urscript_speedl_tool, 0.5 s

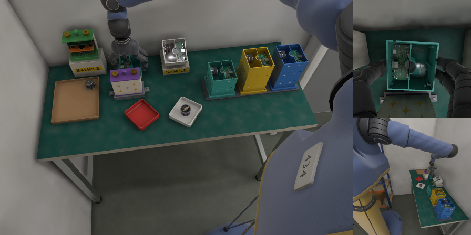R -219 935 849, -1 99 16, 100 1 3, 96, tips 0 -61 177, 15 57 178, -15 58 178. Base. Camera 980, -1 85 52, 100 1 0

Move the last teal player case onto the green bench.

speedl(in_tool([0.002, -0.001, -0.005, 0.00, 0.00, 0.00]), a=5)
rq_move(125)
set_thumb([0.000, 0.023, 0.000])
set_index([0.000, -0.022, 0.000])
set_middle([0.000, -0.021, 0.000])
set_base([0.000, 0.000, 0.000])
